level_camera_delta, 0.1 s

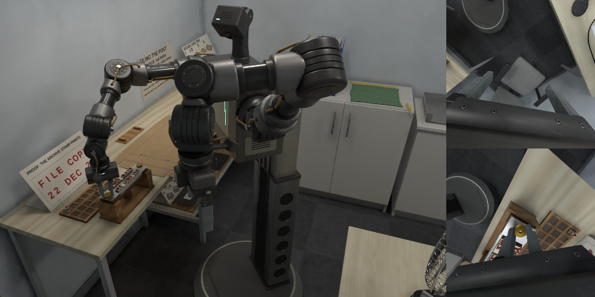R -455 851 1076, 0 100 0, -92 0 -39, 22. L -61 523 605, 0 100 0, 33 0 -94, 110. Base. Camera 976, -1 52 85, 100 2 0

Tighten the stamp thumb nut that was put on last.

R500500500500561500490 L500500500 B500500500
